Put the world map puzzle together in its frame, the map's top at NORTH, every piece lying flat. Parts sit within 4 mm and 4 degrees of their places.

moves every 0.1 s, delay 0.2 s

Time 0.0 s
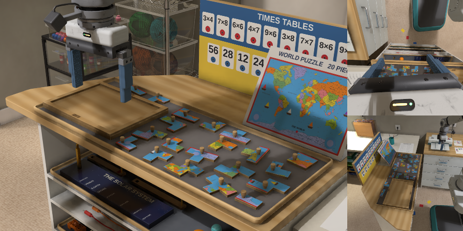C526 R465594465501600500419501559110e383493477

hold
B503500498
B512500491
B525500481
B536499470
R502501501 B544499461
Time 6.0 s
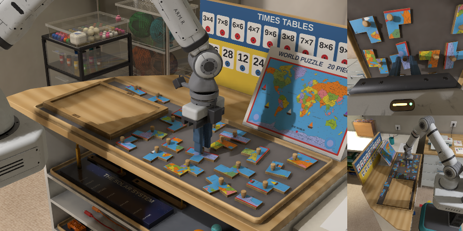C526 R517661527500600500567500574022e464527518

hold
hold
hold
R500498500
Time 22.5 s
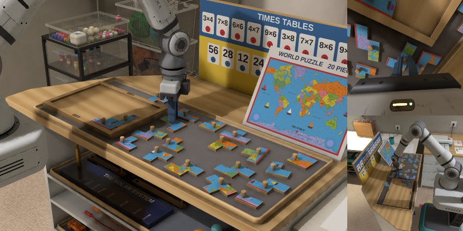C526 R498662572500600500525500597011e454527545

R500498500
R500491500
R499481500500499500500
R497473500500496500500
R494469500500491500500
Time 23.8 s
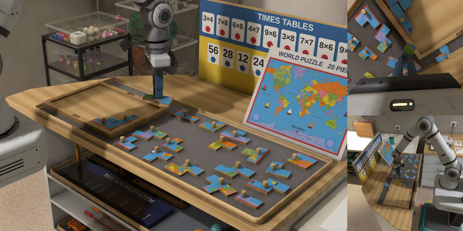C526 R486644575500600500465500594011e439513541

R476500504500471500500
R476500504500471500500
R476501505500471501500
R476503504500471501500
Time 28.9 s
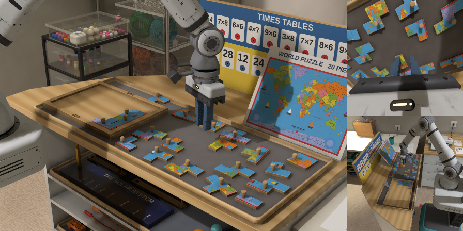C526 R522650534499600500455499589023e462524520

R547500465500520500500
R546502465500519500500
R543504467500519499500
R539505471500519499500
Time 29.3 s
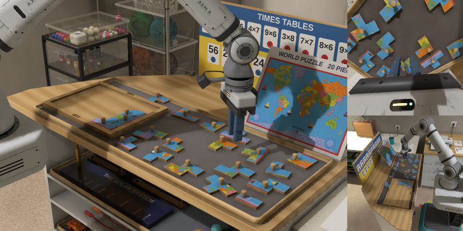C526 R541650520499600500481499598023e471534512

R531506477499517500500
R522507484499513500500
R513506490499509499500
R506502496500504499500
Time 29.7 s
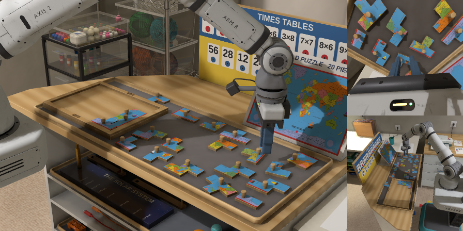C526 R555652509499600500506500600023e478544507

hold
hold
hold
R499505499
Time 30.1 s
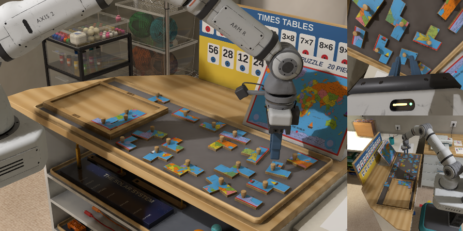C526 R558653507500600500511500599023e479546507

R499511498
R500517498
R500518499
R500516500
R500512500
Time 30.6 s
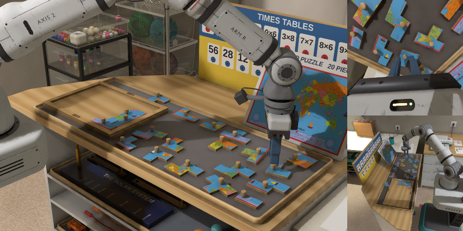C526 R558658507500600500511500599023e480549506

R500506500
hold
hold
R500499500500500500484
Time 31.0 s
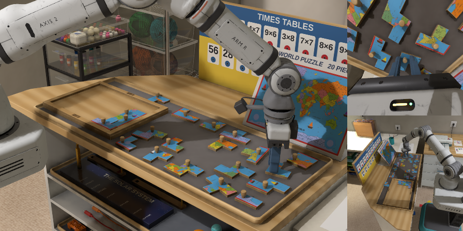C526 R558662507500600500511500599023e481551506

hold
hold
hold
hold
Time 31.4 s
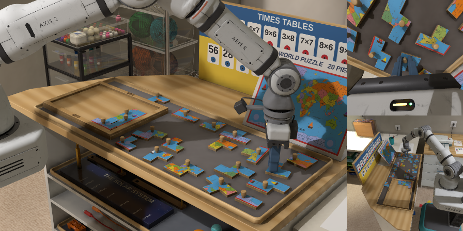C526 R558662507500600500511500599011e481551506

hold
R500499500
R500490500
R499480500
R495470503500498500500
R489466507500495500500
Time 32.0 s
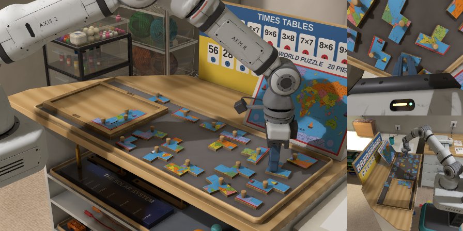C526 R558660507500600500511500599011e480548506

R480468513500491500500
R470473518500488500500
R461480524500485500500
R455485528500484501500
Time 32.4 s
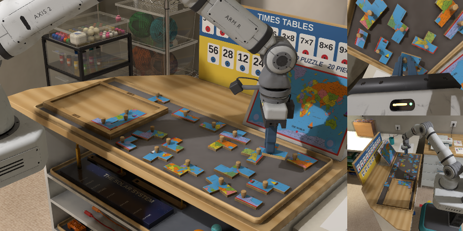C526 R552647510500600500502500600011e473536509

R451492530500484501500
R451497530500484501500
R451500530500484501500
R451500530500484500500
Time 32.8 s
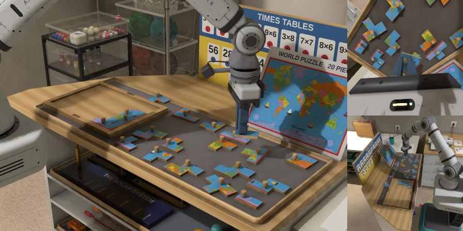C526 R534642522500600500481500598011e462523515

R451499530501484500500
R450499530501484500500
R451499530500484501500
R451500530500484501500
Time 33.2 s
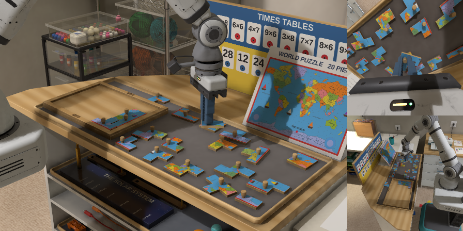C526 R514642534501600500459500591011e451515521

R451500530500484501500
R451500530500484501500
R451499530500483500500
R451500530501483500500
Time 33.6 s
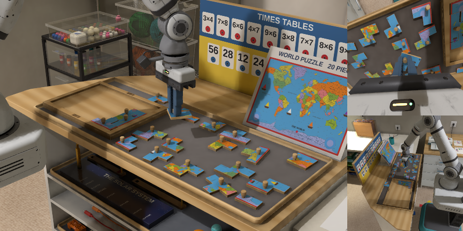C526 R495642546500600500440500580011e441509527

R450500530501484501500
R451500530500484501500
R452501531500484500500
R452504530500484500500
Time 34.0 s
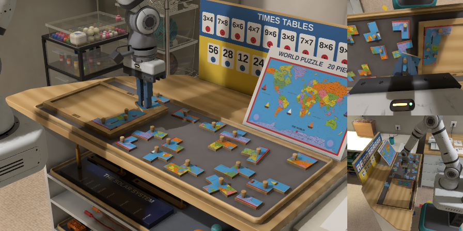C526 R475642558500600500423500564011e431505533

R456508527501484501500
R463511523501485501500
R473512517501487501500
R481511511500491501500
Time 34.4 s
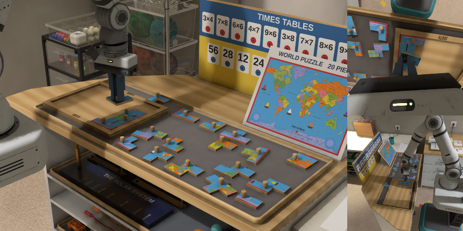C526 R457645570500600500411500545011e424505540

R491507506500495500500
R497503503500498500500
hold
hold
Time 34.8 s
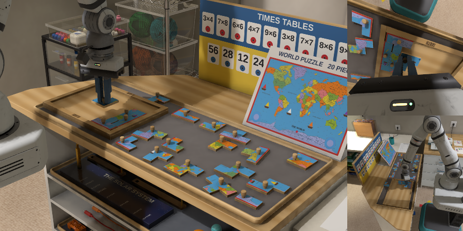C526 R450648574500600500406500535011e423506544

R500509500
R500518499
R500522500
R501519500
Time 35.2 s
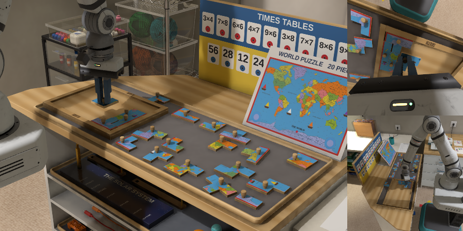C526 R450650574500600500406500534011e425508546

R500514500
R500511499
R501506499
R502502498
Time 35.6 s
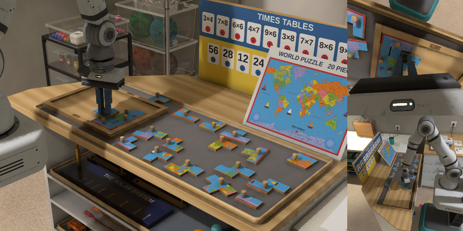C526 R450658574500600500406500534011e429512551

R502500498
R502499498
R501500498
R501500499
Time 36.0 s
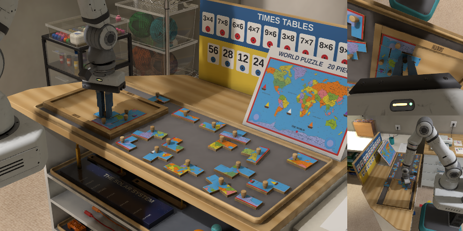C526 R451659574500600500406500534011e430513551

hold
hold
R501501499500500500511
hold
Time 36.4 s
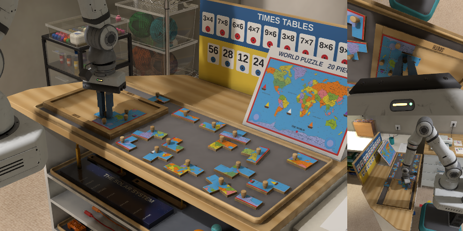C526 R451659573500600500406500535011e430513551

hold
hold
R499494500
R500485500
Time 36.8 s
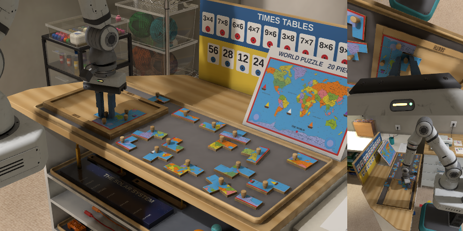C526 R451659573500600500406500535022e430513551

R503479499
R508480498
R517485496
R528490493
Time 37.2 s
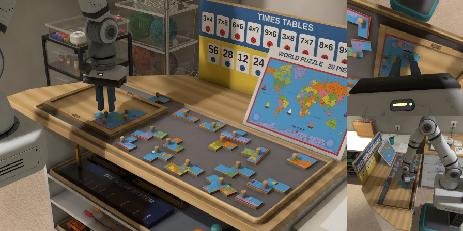C526 R452652573500600500406500535022e427509546

R539495489
R549498487
R553500486
R555500485
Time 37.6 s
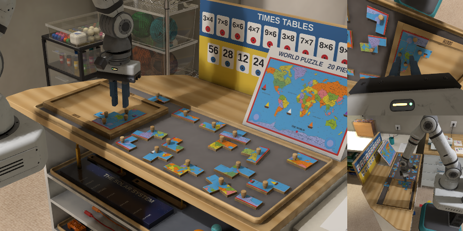C526 R467650569499600500406499535022e433509541

R556500485
R556500485
R556500485
R555500485
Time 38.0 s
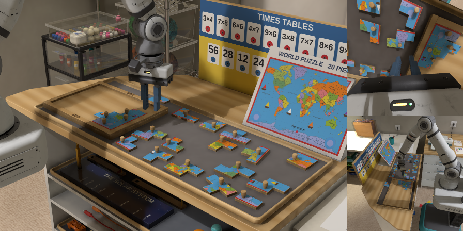C526 R489650563499600500406499535022e444514537

R555500485
R555500486
R556500486
R556501485
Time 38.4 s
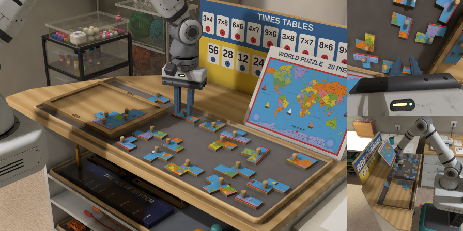C526 R511650557499600500406499535022e455521533

R552503486
R546504488
R536505491
R526506493
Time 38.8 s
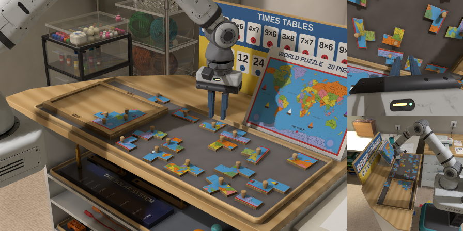C526 R532651551499600500406499535022e465531530

R515505496
R507502498
hold
hold
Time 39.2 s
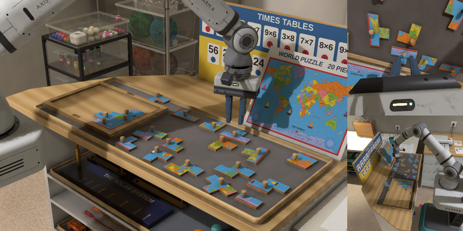C526 R540653549500600500406500535022e470537529

hold
R499506500
R499513499
R499519499
R500519499
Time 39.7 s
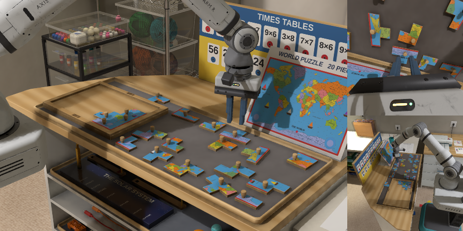C526 R540654549500600500406500535022e470538529

R500516500
R500512500
R500506500
hold
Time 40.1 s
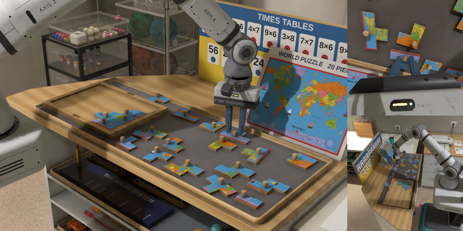C526 R540661549500600500406500535022e473542530

hold
R500500500500500500485
R500500500
hold
hold
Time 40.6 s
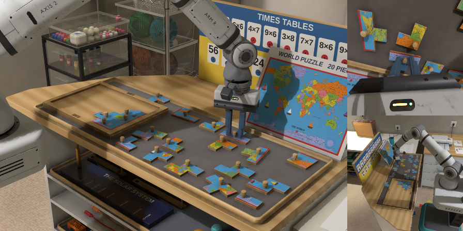C526 R540662549500600500406500535022e473542530

hold
hold
R500498500
R500490500
R499480500
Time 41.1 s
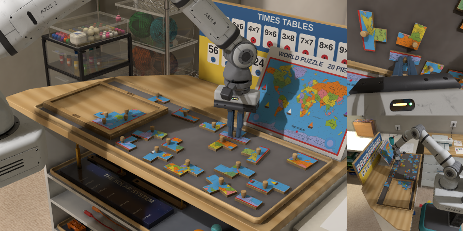C526 R540662549500600500406500535010e473542530

R494470501
R487466503500501500500
R476468507
R465473510500502500500
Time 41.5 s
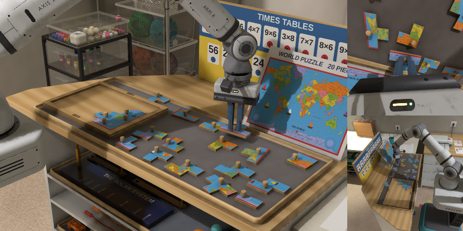C526 R538654549500600500406500535010e468534529

R454480513
R446485514500502501500
R442492515
R442497516500501501500
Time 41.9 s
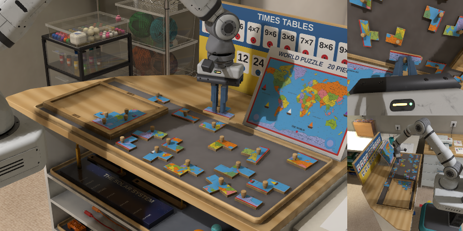C526 R523644553501600500407501537010e456521530

R442500516500501500500
R442500516500502500500
R442499515
R442499515500502501500
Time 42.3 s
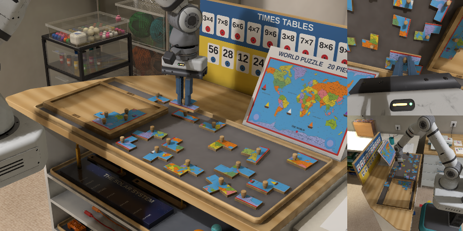C526 R500642560501600500408501538010e444513534

R442500516
R442500516500502501500
R442500516
R442500516501501500500
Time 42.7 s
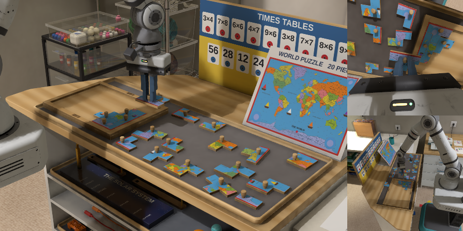C526 R477642566500600499409500541010e432507537

R442501516501501500500
R443503515500502501500
R448508514500502501500
R456512513
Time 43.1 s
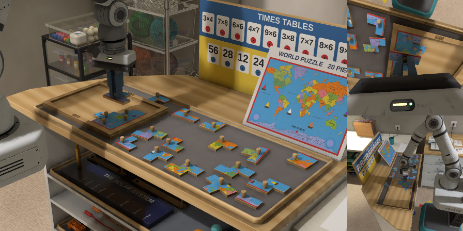C526 R453643573501600500409501543010e420503540

R467513509500501501500
R478511506
R489507503
hold
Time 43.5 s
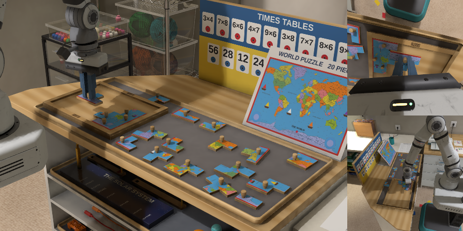C526 R437647577500600500410500544010e415504546

R500500501
hold
hold
R500509501
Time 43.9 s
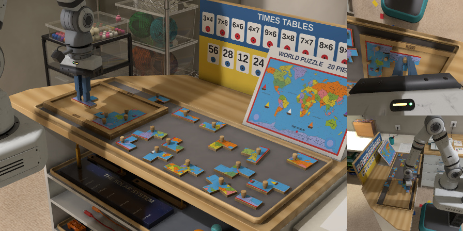C526 R435648578500600500410500545010e415505547

R501518501
R501523501
R501520500
R500515499
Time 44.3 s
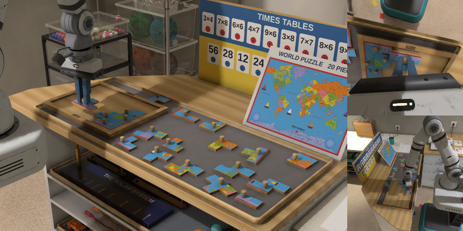C526 R436653579500600500410500544010e418508552

R500510499
R500506499
R500502497
hold
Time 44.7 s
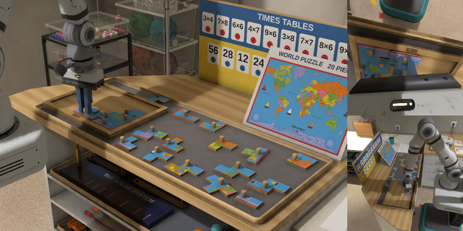C526 R436659578500600500410500544010e421511555

R500500498
hold
hold
R500500499500501499512
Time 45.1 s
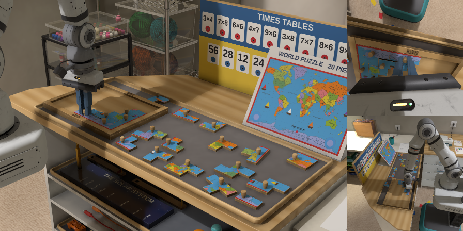C526 R436659578500600500410500544010e421511555

hold
R500500499500500500500
hold
hold
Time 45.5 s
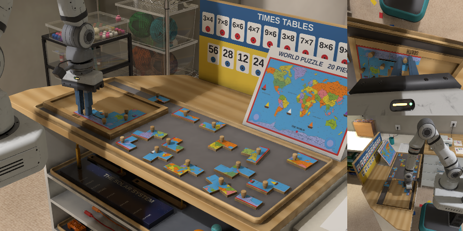C526 R436659577500600500411500545022e421511555

hold
R500494500
R500485500
R502479498
R505480493
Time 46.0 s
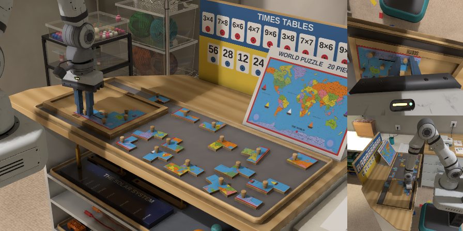C526 R436658578500600500411500545022e420510553

R512485486
R519491478500499500500
R526495469
R533498462500499500500
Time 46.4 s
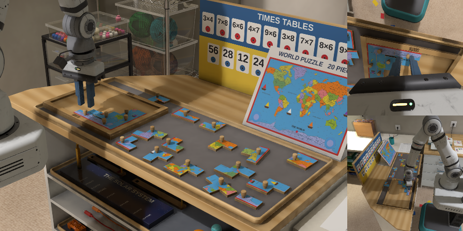C526 R439651574500600500411500545022e419505545

R536500457500499500500
R538502455
R535503458499499500500
R532506463499499499500
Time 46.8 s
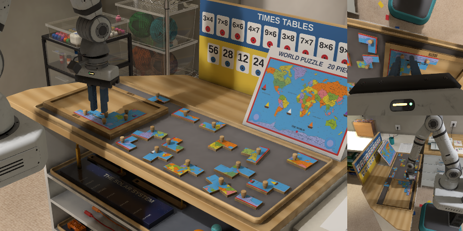C526 R452650558499600501410499543022e428505535

R525508471
R518508479500499499500
R511506487
R505503494
